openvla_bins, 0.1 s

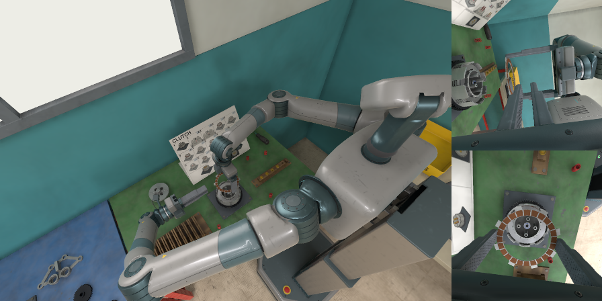R 5 143 989, 7 60 80, 54 65 -54, 114. L -96 176 929, 84 -47 27, -7 -60 -80, 16. Base. Camera 1065, -8 -60 -80

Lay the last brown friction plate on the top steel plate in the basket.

129 136 138 128 127 127 206 128 128 128 128 128 128 32 128 128 128
